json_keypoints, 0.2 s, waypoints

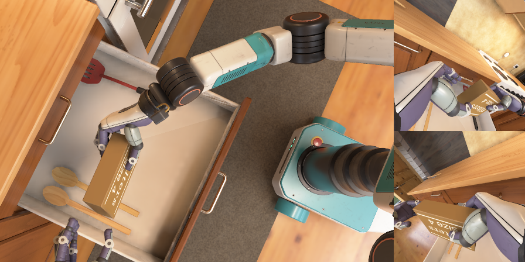R 608 258 878, -21 87 -46, 98 19 -8, 34, tips 14 17 122, 20 66 123, 3 66 123, -12 66 119, -28 64 108. L 585 399 912, 14 -94 -32, -98 -18 9, 60, tips 15 -10 122, 21 -85 123, 4 -85 123, -12 -85 120, -28 -87 105. Camera 456 197 1671, 3 -9 -100, -90 -43 1
{"right": {"points": [633.2, 154.5, 932.4, 581.8, 253.1, 879.8, 634.9, 263.5, 875.3], "thumb": [14.2, 16.6, 122.3], "index": [20.4, 66.0, 123.2], "middle": [3.5, 65.8, 122.7], "ring": [-12.2, 65.6, 119.0], "little": [-28.2, 63.9, 108.1]}, "left": {"points": [568.6, 511.5, 950.1, 546.4, 392.0, 915.4, 624.5, 406.2, 908.0], "thumb": [15.1, -10.2, 122.0], "index": [21.1, -84.5, 122.9], "middle": [4.1, -85.2, 122.8], "ring": [-12.4, -85.4, 119.6], "little": [-27.8, -86.9, 105.0]}}

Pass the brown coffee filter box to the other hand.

{"right": {"points": [633.6, 154.3, 932.2, 589.3, 254.4, 879.1, 628.2, 261.9, 875.8], "thumb": [14.4, 36.8, 117.9], "index": [20.3, 54.3, 120.2], "middle": [4.0, 61.1, 121.3], "ring": [-12.1, 64.4, 118.8], "little": [-27.5, 62.2, 107.9]}, "left": {"points": [576.4, 491.4, 942.1, 550.6, 372.0, 909.6, 629.1, 384.1, 900.9], "thumb": [15.2, -9.2, 122.1], "index": [21.1, -84.4, 122.8], "middle": [4.1, -85.1, 122.4], "ring": [-12.5, -86.1, 119.6], "little": [-27.7, -86.9, 104.8]}}
